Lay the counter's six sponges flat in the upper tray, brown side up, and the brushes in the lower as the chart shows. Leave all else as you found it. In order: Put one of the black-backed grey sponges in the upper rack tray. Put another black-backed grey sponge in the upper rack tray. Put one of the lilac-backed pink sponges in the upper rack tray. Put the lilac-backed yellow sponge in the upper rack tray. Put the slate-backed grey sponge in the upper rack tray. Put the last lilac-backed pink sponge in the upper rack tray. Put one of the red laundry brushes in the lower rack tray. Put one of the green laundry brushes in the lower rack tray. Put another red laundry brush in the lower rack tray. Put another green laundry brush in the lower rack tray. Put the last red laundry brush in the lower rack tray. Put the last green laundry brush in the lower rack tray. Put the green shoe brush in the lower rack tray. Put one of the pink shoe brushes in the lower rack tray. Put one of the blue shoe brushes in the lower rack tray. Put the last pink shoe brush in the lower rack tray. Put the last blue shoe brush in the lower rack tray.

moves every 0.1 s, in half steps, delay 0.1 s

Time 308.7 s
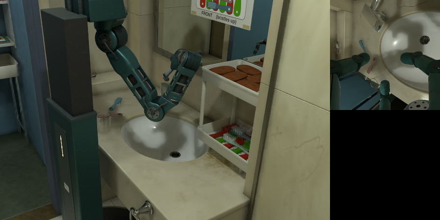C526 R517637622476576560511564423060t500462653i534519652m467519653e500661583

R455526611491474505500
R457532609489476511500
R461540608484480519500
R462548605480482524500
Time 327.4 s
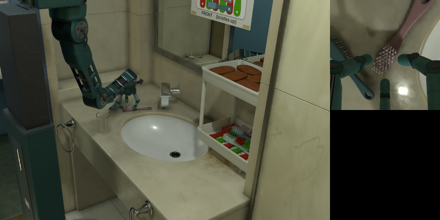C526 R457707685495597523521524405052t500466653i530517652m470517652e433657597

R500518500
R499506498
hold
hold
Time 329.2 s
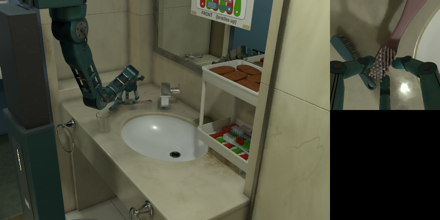C526 R458697683491596525518526405032t500472652i518511651m480511651e434657595

R548442408508512537500i496495498m507493496
R551452404509514535500i496495498m507492496
R548462408508516529500i496495498m507492496
R540468419504516524500i496495498m506492496
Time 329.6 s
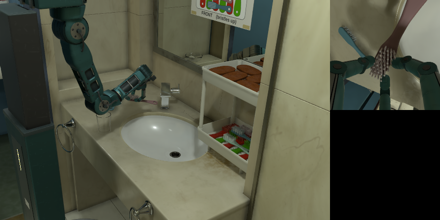C526 R468685664470590533501535406032t500472652i518511651m480511651e437658587

R541472423505518519500i496494498m506491496
R549470414507522517500i497494497m506491496
R556468406506526515500i497494497m506491496
R560466401503532512500i497494498m506491497
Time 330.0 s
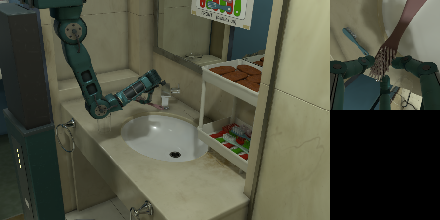C526 R477678646464583543482539410032t500472652i518511651m480511651e438659580

R566468397502536508500i498494498m505490496
R569474401501538502500t500512495i498494498m505490496
R573482404499540498500t500513495i498494498m505490496
R581488408501540496500i498494498m505490496
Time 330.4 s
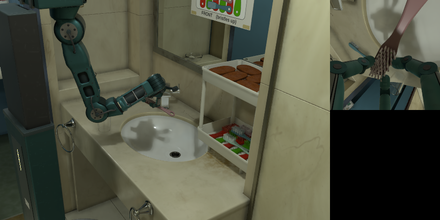C526 R492672624474581553457540419032t500472652i519511650m480511651e439660573

R586494413500538492500t500512496i499494499m505490497
R591500415497536488500i499494499m505490497
R595506421496532486500i499494499m505490497
R596510425494528485500t500512495i499493498m505490496
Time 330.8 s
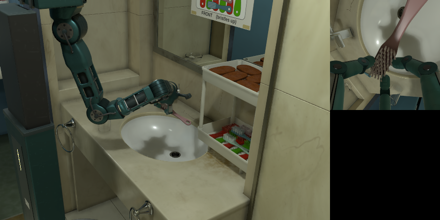C526 R511671606494582558439543434032t500472652i519511651m480511651e443659568

R593514431490524484500i499493498m505490496
R589514439486518485500i499493498m505490496
R583514449484514488500i500493499m505490497
R577514456483512490500i500493499m505490497
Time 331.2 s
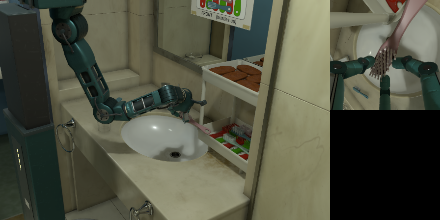C526 R531674591511585551434545440032t500472652i519511651m480511651e451656564

R574516466481510493500i500493499m505490497
R574516476479508493500i500493499m505490497
R575518486481510497500i500493499m505490497
R573522495482512501500i500493499m505490496
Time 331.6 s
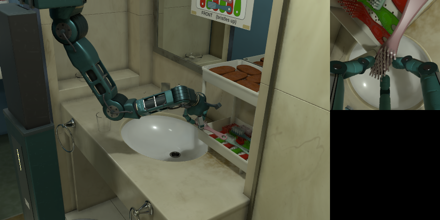C526 R547677584519591538431540439032t500472652i519511651m480512651e461651562

R565522501484510502500i500493499m505490496
R551520505488508501500i500493499m505490496
R532512504492508500500i500493499m505490497
R513506501i500493499m505490497
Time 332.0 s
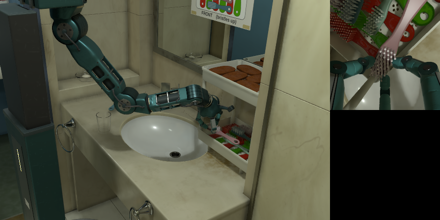C526 R560682584519594527426532440032t500472652i519511651m480511651e471645564

Ri500493499m505490497
R498500501i500493498m505490496
Ri500493498m505490496
Ri500493498m505490496
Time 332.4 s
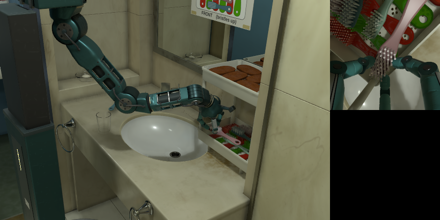C526 R561682584520595526426532441032t500472652i519511651m480511651e472644565

R502502501i500493499m505490496
R516512504495506503500i500493499m505490496
R532524504489512505500i500493499m505490496
R538534504485516506500i500493499m505490496
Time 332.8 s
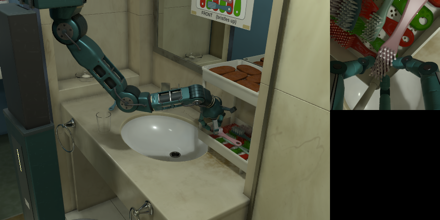C526 R563684584519595523423529443032t500472652i519511651m480511651e473643565

R536540503483516507500i500493499m505490496
R527540501483514507500i500493499m505490497
R520534497485510506500i500493499m505490497
R510526497488506503500i500493499m505490497
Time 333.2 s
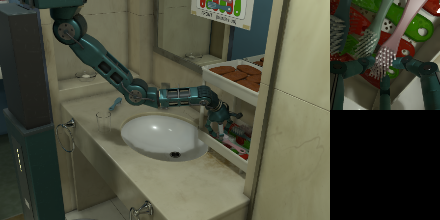C526 R570693584515598510416518448032t500472652i519511651m480512651e480637569

R504520499494504502500i500493499m505490497
R502512501i500493499m505490497
R504504501i500493499m505490497
R503504503i500493499m505490497
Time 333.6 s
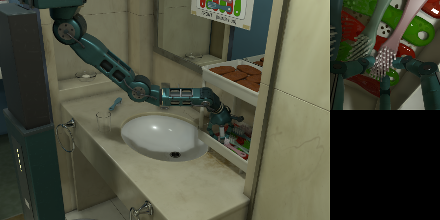C526 R571696583514599506415515450032t500472652i519511651m480512651e483634571

R505504505i500493499m505490497
R508504506i500493499m505490497
R508502506i500493499m505490497
R507502504i500493499m505490497
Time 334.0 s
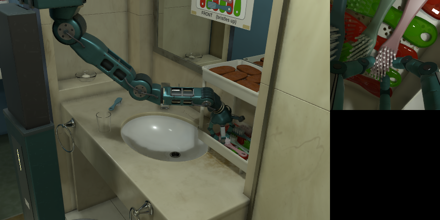C526 R573696584514599506415515450032t500472652i519511651m480511651e484633571

R505502505i500493499m505490497
Ri500493499m505490497
R502502501i500493499m505490497
Ri500493499m505490497
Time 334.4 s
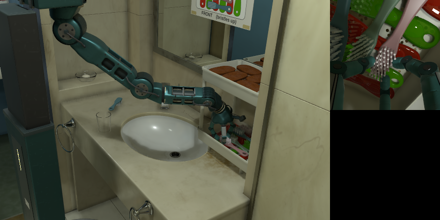C526 R573696585514599506415515450032t500472652i519511651m480511651e486631571

Ri500493499m505490497
Rt500509497i499496499m504494498
Rt500503499i500498500m501497499
Rt500499500i501500500m499500500
Rt500499500i501501500m499501500
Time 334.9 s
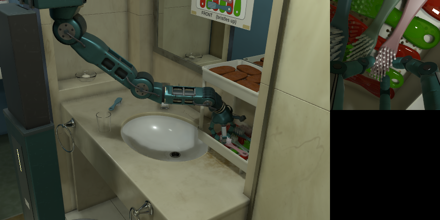C526 R574696585514599506415515450032t500472652i519511651m480512651e486631571

Rt500499499i502501500m498501500
Rt500499499i503502500m497502500
Rt500497500i504502500m496502501
Rt500497500m496502501
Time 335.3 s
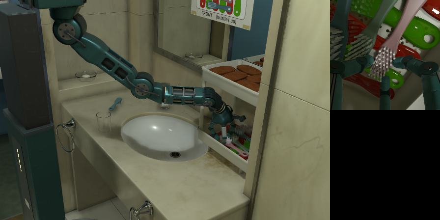C526 R574697585514599506415515450037t500469652i521512651m479512651e486631571

hold
R500498500t500498500m499500500
hold
R500500500
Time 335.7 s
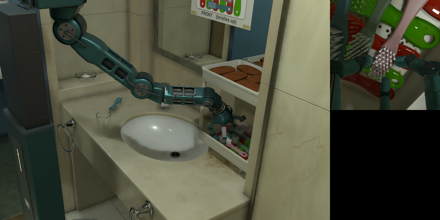C526 R574697585514599506415515450043t500467651i524514651m475514651e486631571

R498500501
Rt500499501
hold
R499492496504500499500t500500501
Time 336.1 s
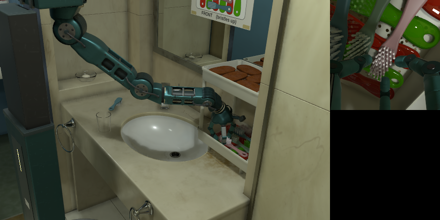C526 R573697585514599506415515450043t500466652i524514651m475514651e485632571

R498486494508500498500
R496482493510500497500i502501500m498501500
R494482493510500497500t500502500i504502501m497502501
R495480495510500497500t500501500
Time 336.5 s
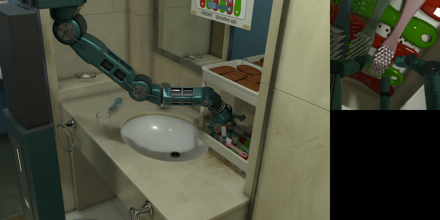C526 R573694584515598510415518451044t500466653i524514651m475514651e484633570

R495482495509500495500i503502501m498501501
R497490497
Rm499501500
hold
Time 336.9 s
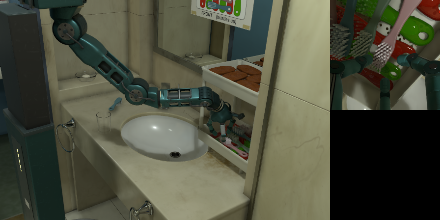C526 R572690583518597516415523452048t500467652i528516652m473516652e481636568

R500500500
R498496501502498499500t500497500i503502500m497502500
R488486501508494498500t500494500i505503500m495503500
R476476502512490497500
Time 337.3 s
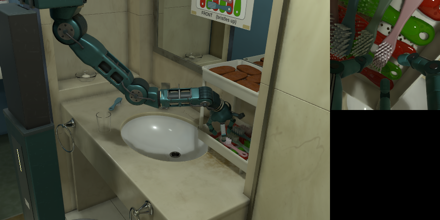C526 R572690583518597518416524451052t500466653i529517652m470517652e481636568

R465466501513486494500
R455462502515484494500
R442470499519482493500
R432480495521482494500
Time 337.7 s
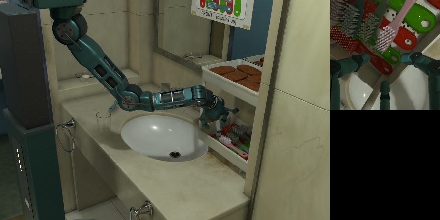C526 R563682584520593529423533446060t500462653i533519652m467519652e475642565

R422492494522482496500
R412500497522482498500
R415504506520480499500
R422502517518480497500
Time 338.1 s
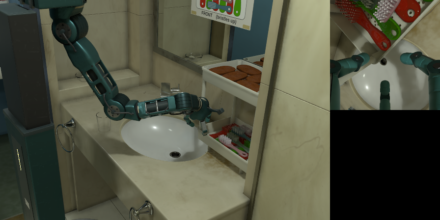C526 R546681584518587546432545442060t500462653i533519652m467519652e462650561

R430502533515480500500
R437500550513480501500
R437498567509478502500
R432496578507476504500
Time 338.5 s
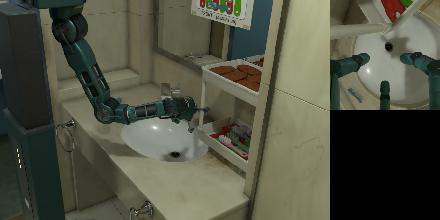C526 R531680593512581557442552438060t500462653i533519652m467519652e452655563

R433494582506476507500
R433492582504478507500
R436490579502478508500
R437490581500476508500
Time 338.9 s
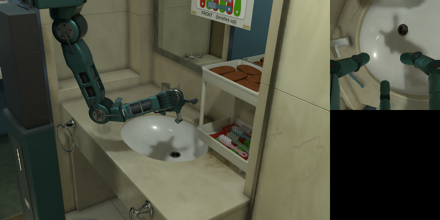C526 R516679611498580560451552430060t500462653i533519652m467519652e445658568

R434488586500474508500
R431486589500474506500
R429486592498474507500
R428486594498472507500
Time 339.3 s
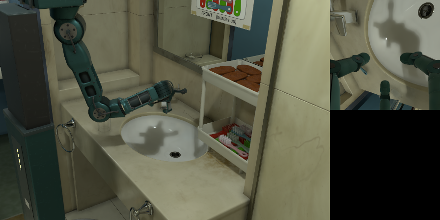C526 R501676630483580557463548421060t500462653i533519652m467519652e442659573

R428486594500472506500
R428488594500474506500
R430490595498476507500
R430492595496476507500
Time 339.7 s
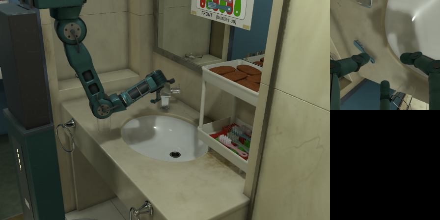C526 R485674650468580550477545414060t500462653i533519652m467519652e442658579

R431494597496476507500
R434498601495476505500
R437500604495476503500
R439502603492476502500
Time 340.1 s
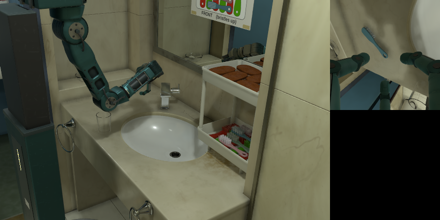C526 R469673671456581539492540409060t500462653i533519652m467519652e445656590

R439506605489474497500
R442508607485472492500
R445508604484474486500
R449508595485476483500
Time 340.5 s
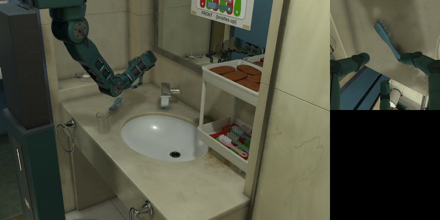C526 R456674693452585521512531406060t500462653i533519652m467519652e449647609

R456506576489482482500
R469502554492488486500
R486500526496494493500
hold
